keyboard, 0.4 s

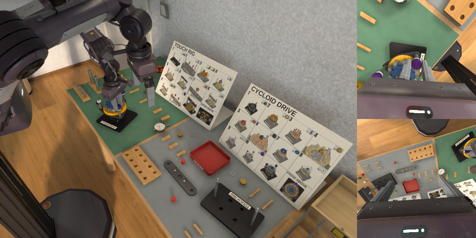R -108 470 629, 0 100 0, -45 0 89, 110. L -274 730 872, 0 100 0, -44 0 -90, 24. Base. Camera 869, 0 68 73, 100 0 0

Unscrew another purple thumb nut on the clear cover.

L> q51 x24
